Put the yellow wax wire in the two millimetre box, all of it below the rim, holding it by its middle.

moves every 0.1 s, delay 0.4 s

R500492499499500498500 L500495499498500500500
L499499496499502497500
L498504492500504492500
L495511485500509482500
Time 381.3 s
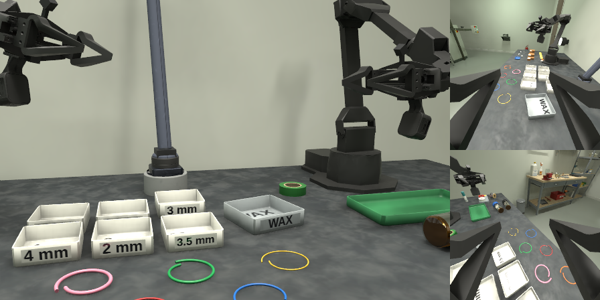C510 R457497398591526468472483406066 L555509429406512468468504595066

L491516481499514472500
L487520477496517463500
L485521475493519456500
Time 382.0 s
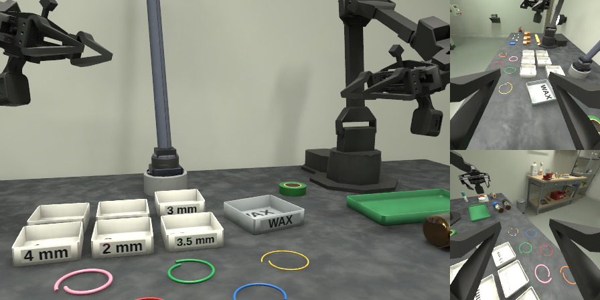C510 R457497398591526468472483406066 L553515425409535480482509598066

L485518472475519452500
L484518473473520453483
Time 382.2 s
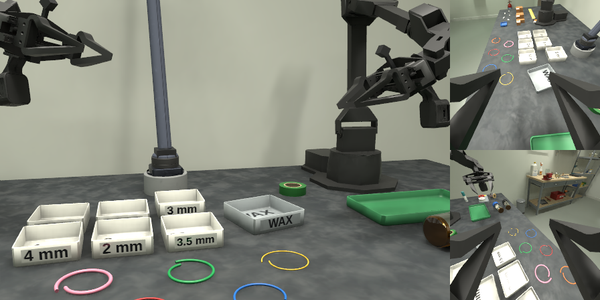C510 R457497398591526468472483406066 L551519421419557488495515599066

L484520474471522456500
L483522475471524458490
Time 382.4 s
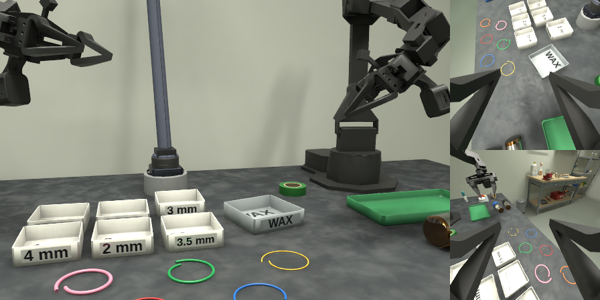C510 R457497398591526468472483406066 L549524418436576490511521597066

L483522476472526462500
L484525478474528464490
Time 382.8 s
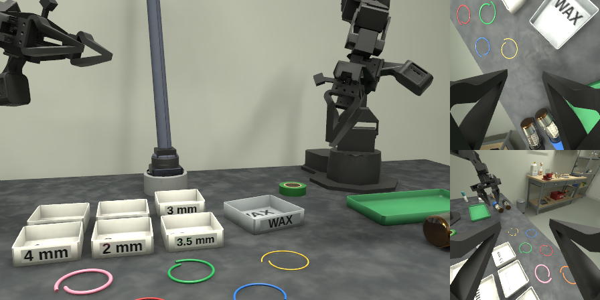C510 R457497398591526468472483406066 L544533411478595478544530585048

L485526481481529475500
L485527482484528478500
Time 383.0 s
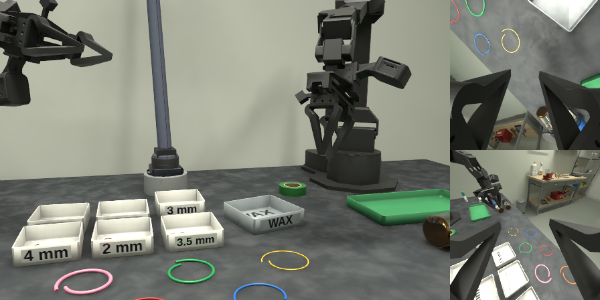C510 R457497398591526468472483406066 L542537408495594466561530573039

L485527483488525482500
L484528483492522486500
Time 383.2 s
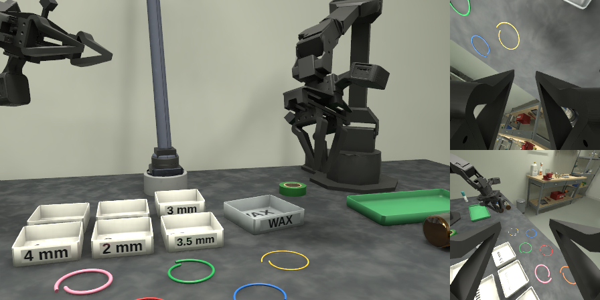C510 R457497398591526468472483406066 L540541404506589454576526559029

L486525484496516490500
L489521486499509494500
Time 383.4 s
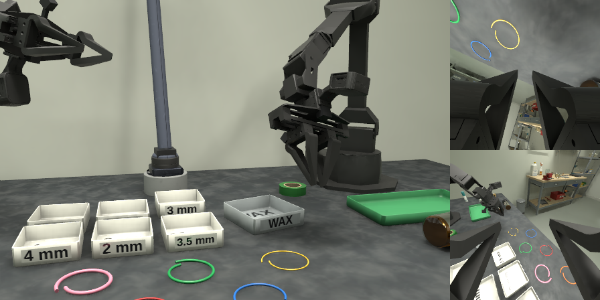C510 R457497398591526468472483406066 L538546401510582444588519544020

L491514488
L492506489
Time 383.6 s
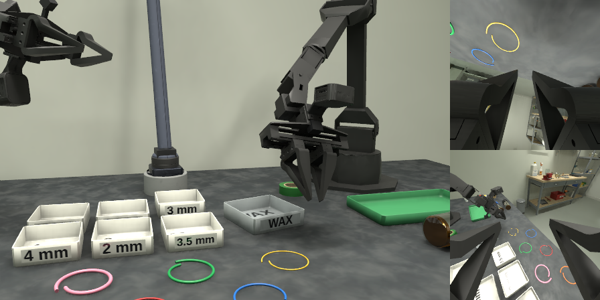C510 R457497398591526468472483406066 L536551399511577437595512530020

L494500491498501500500
hold
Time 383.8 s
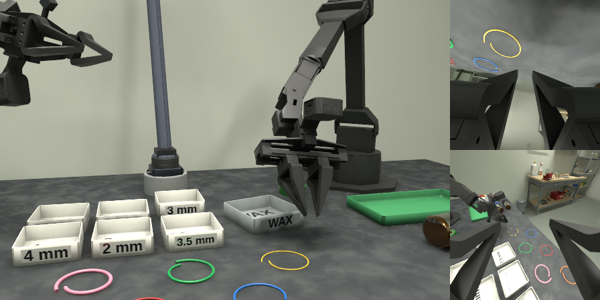C510 R457497398591526468472483406066 L534556397509575434598506520020

L496493494498500501500
hold
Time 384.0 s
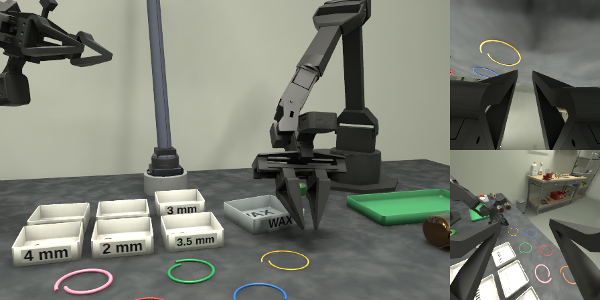C510 R457497398591526468472483406066 L533560396510575435598503518020

hold
L495494490498500500500
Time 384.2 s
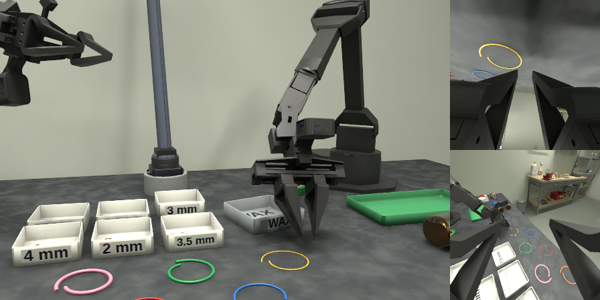C510 R457497398591526468472483406066 L532562395510576435599502517020

L494499483497501497500
L494505480498501495500
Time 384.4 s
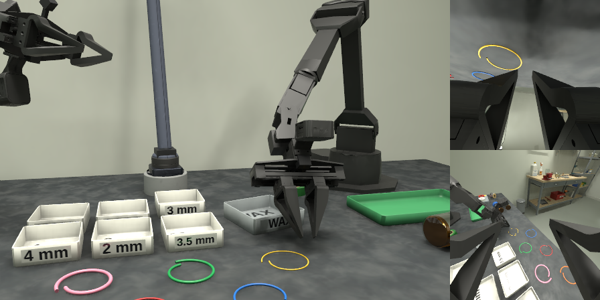C510 R457497398591526468472483406066 L532562395510576435599502517020

L495509483499502495500
L496508488500501496500
L497505492
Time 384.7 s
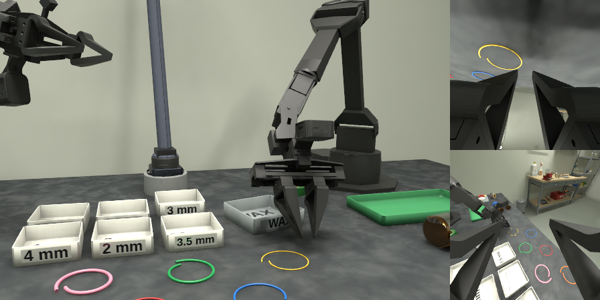C510 R457497398591526468472483406066 L532562394510576435598502517020

L497501493
hold
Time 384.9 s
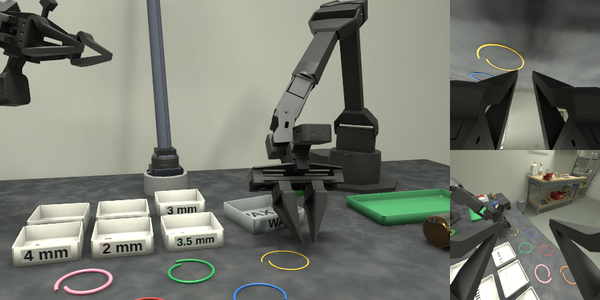C510 R457497398591526468472483406066 L532564392512575435599499517020

L497494494
L497491495
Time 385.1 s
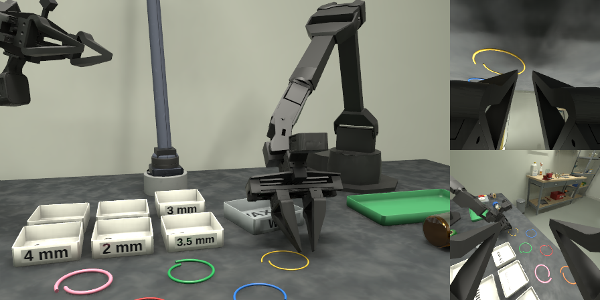C510 R457497398591526468472483406066 L531567391513575436599496516020

L498490495
L497489495
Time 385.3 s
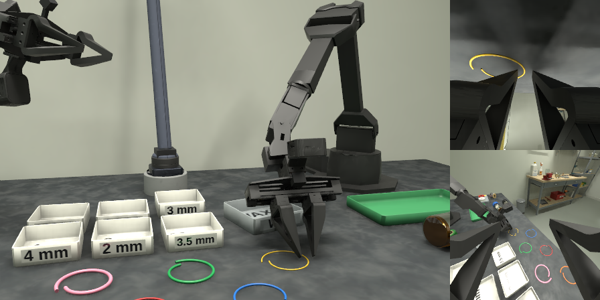C510 R457497398591526468472483406066 L531568391514576436599495516020

hold
hold
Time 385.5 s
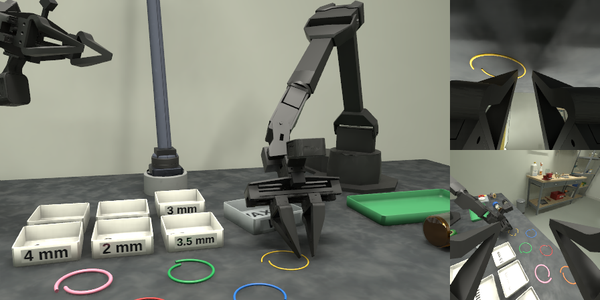C510 R457497398591526468472483406066 L531568391514575436599495516020

L497489495498500501486
hold
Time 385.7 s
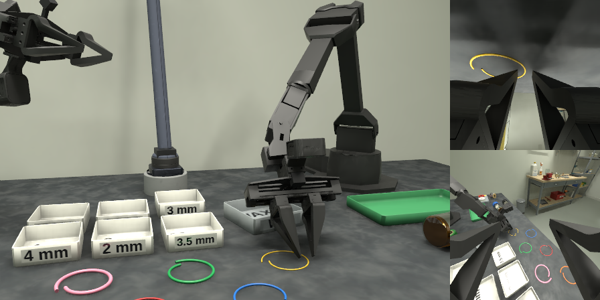C510 R457497398591526468472483406066 L531568391515576436599494516020

hold
L497489494
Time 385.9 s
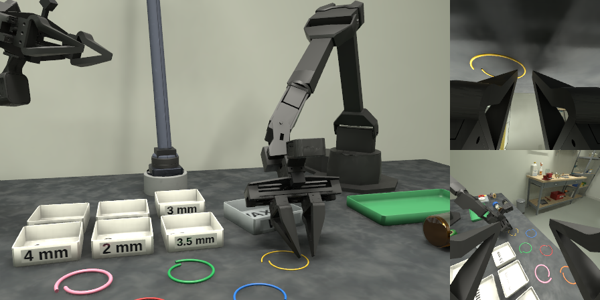C510 R457497398591526468472483406066 L531568391515576437599494516020

hold
hold
hold
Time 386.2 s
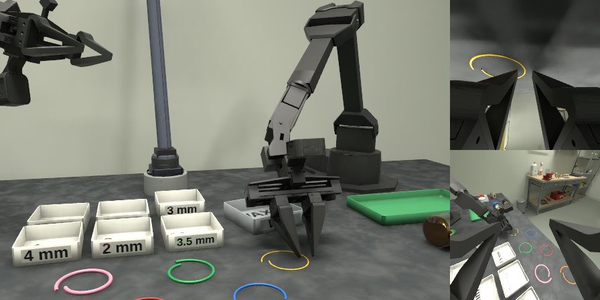C510 R457497398591526468472483406066 L531568391515576437599494516020

hold
L497488494
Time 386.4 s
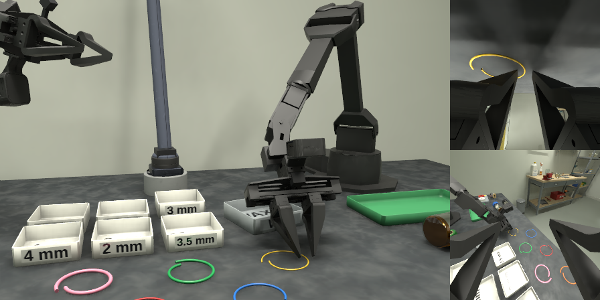C510 R457497398591526468472483406066 L531568391515576437599494516018

L498481495497501503500
L499471496496501504500
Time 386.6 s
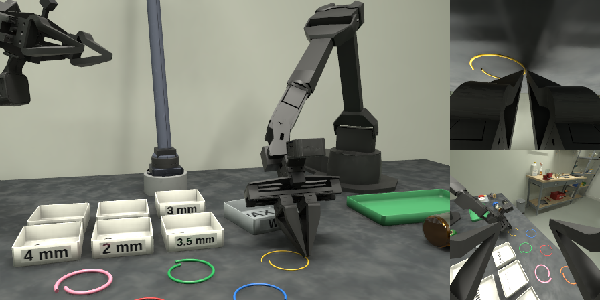C510 R457497398591526468472483406066 L531568391515576437599494516002

L500453495495503506500
L500437496493505508500
L497427496492508509500
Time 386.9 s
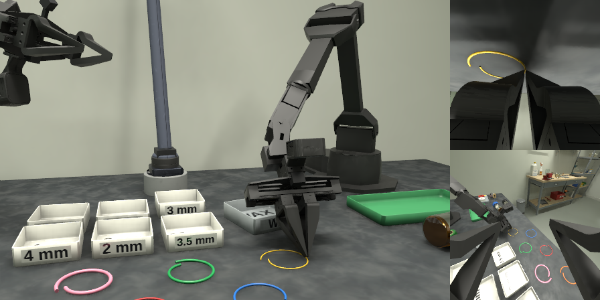C510 R457497398591526468472483406066 L531568391515576437599494516002

L491423498492510510500
L480425501491513509500
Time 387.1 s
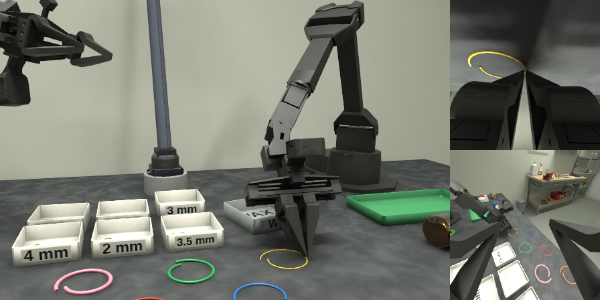C510 R457497398591526468472483406066 L531568391514576437599495515002

L472430502491513509500
L470442502491511508500
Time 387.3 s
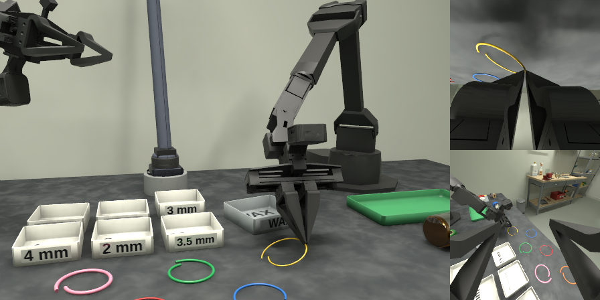C510 R457497398591526468472483406066 L531561391511575435599497513002

L471454502492509506500
L478467501494506505500
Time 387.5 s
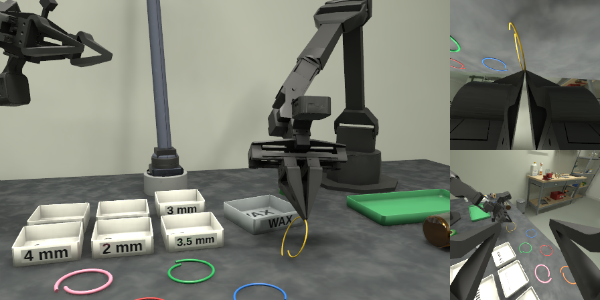C510 R457497398591526468472483406066 L530551390504574433600501507002

hold
hold
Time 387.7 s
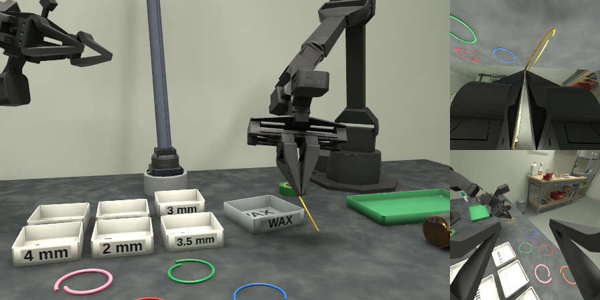C510 R457497398591526468472483406066 L528543391497572431600504501002

hold
hold
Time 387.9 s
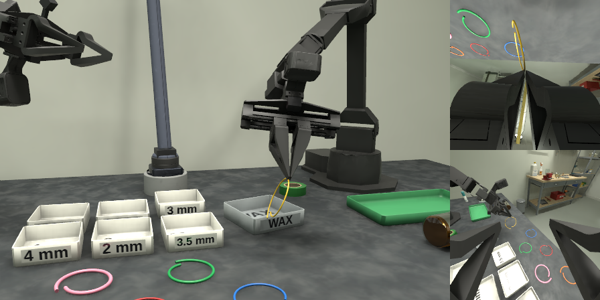C510 R457497398591526468472483406066 L523538392492570429600507495002

hold
hold
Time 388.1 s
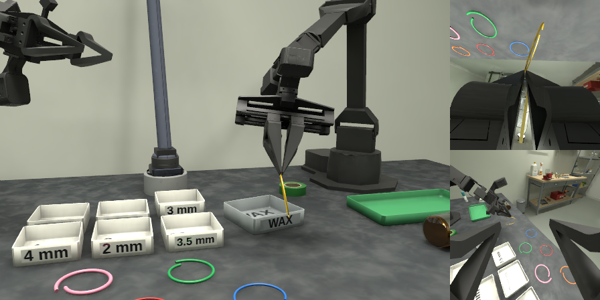C510 R457497398591526468472483406066 L521537392490570429600507493002

hold
hold
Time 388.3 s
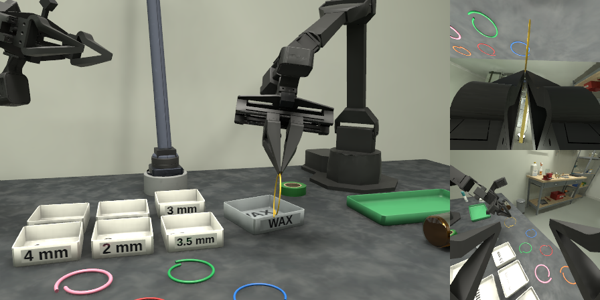C510 R457497398591526468472483406066 L521537392490570429599507493002

hold
hold
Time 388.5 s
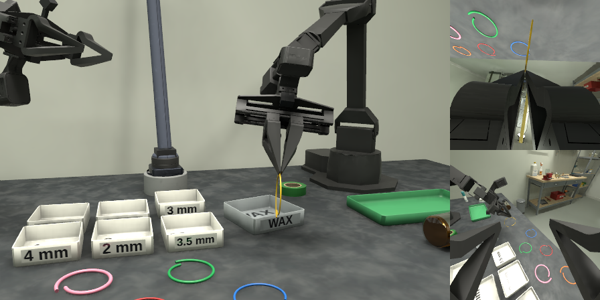C510 R457497398591526468472483406066 L521537392490570429599507493002

hold
hold
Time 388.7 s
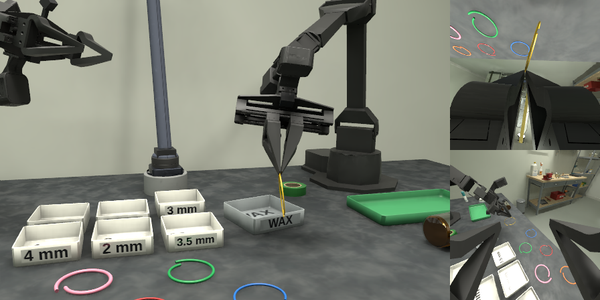C510 R457497398591526468472483406066 L521537392490570429599508493002

hold
hold
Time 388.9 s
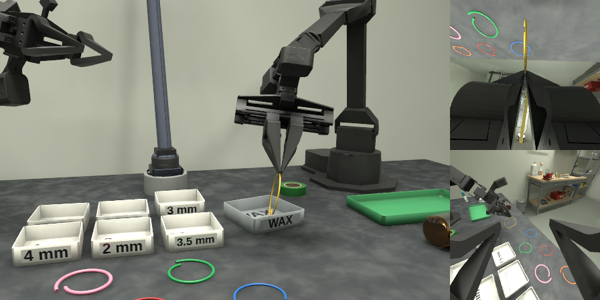C510 R457497398591526468472483406066 L521537392490570429599508493002

hold
hold
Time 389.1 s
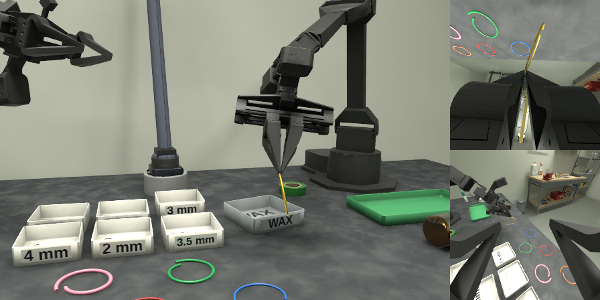C510 R457497398591526468472483406066 L521537392490570429599508493002

hold
hold
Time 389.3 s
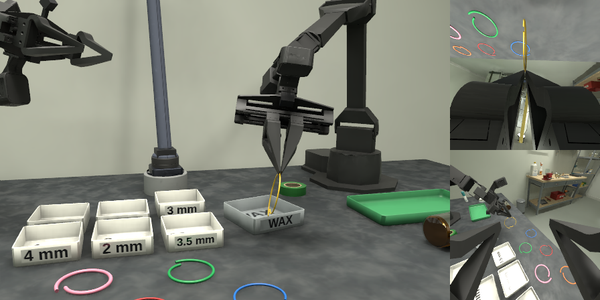C510 R457497398591526468472483406066 L521537392490570429599508493002

R499491499 L494480498
R494489498 L483486500497504501500
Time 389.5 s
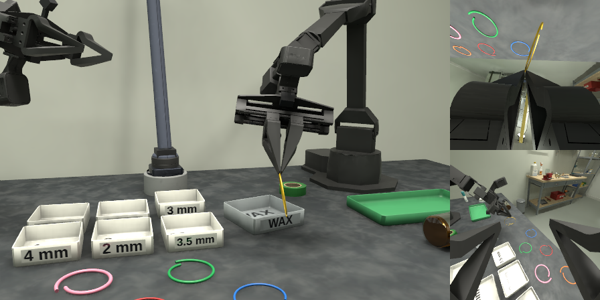C510 R457497398591526468472483406066 L521537392490570429599508493002

R486487497 L470491502497508500500
R474482494 L452492506497513499500
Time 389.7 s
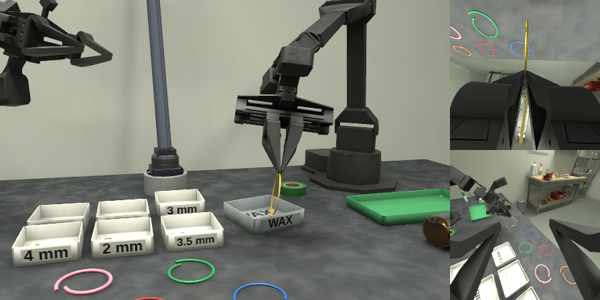C510 R457497398591526468472483406066 L521537392490570429599508493002

R464481492 L439494509497517499500
R464482492 L430490510496519499500
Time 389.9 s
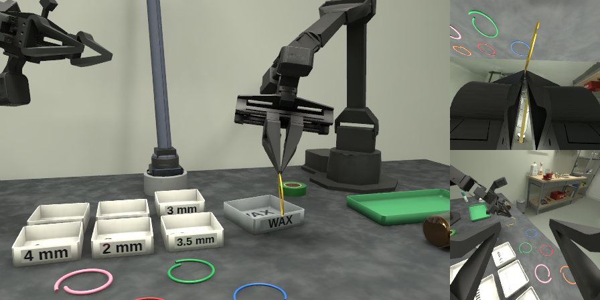C510 R457497398591526468472483406066 L521537392490570429599508493002

R469484493 L427488511496520500500
R480488497 L427487511495520500500
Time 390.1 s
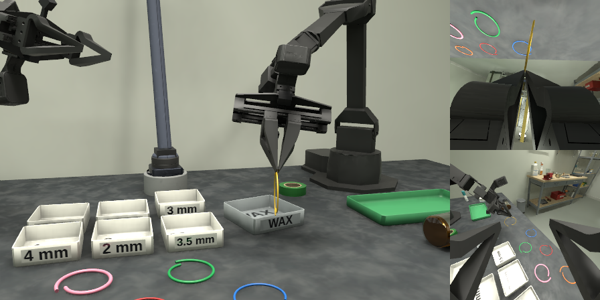C510 R456496398591526468472483406066 L519536392489569429599507491002

L428487511495519500500
L428486511495519500500
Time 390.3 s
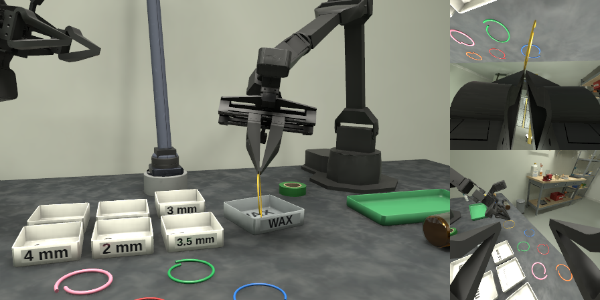C510 R453495397591525468472482406066 L514537393486570430599506486002

L428487512494518501500
L428488512494517502500
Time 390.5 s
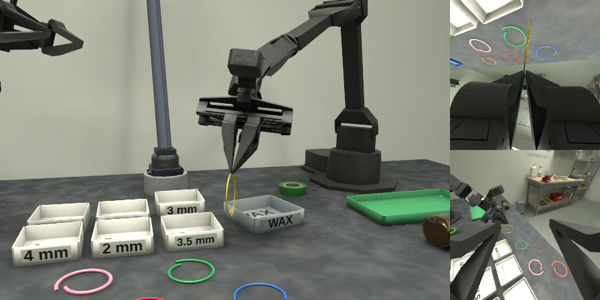C510 R446492396591525468472482406066 L501537396478569431596503473002

L430490512494516502500
L437492511495513503500
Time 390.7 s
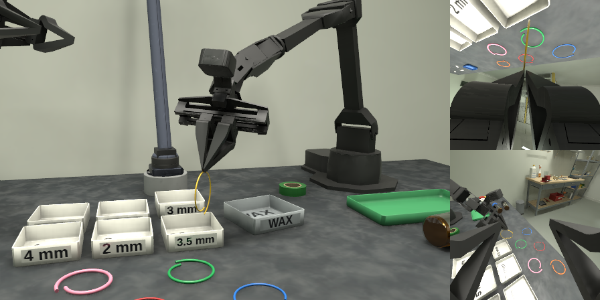C510 R444491395591525468472483406066 L490537398472569433593502463002

L447495509496510503500
L461496506
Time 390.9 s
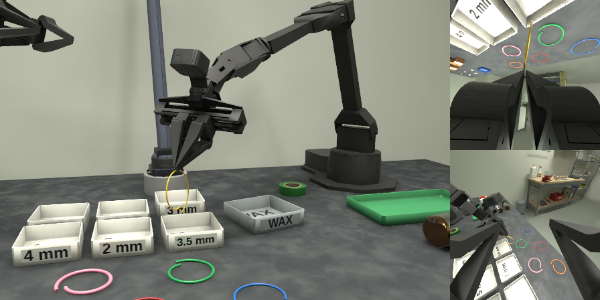C510 R444491395592525468472483406066 L480537400466568435589500454002

L473495503
L483491501498502503500
